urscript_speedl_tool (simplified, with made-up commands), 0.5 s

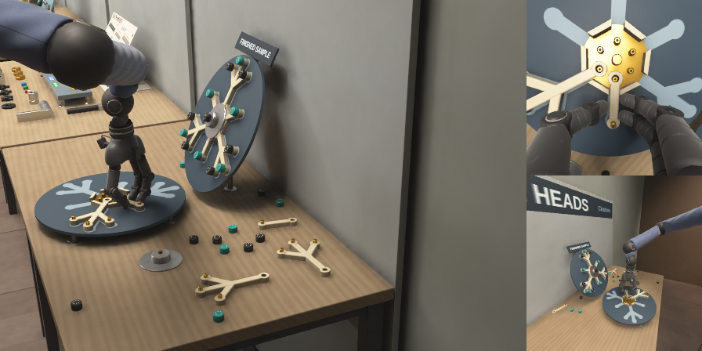R -353 765 1685, 2 100 5, 60 -5 80, 16, tips 0 -20 174, 15 18 177, -15 19 177. Base. Camera 822, -1 39 92, 100 2 0

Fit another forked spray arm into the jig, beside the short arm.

speedl(in_tool([-0.023, 0.005, -0.056, 0.01, 0.00, -0.11]), a=5)
rq_move(212)
set_thumb([0.000, -0.007, 0.004])
set_index([0.000, 0.009, 0.002])
set_middle([0.000, 0.009, 0.002])
set_base([0.000, 0.000, 0.000])
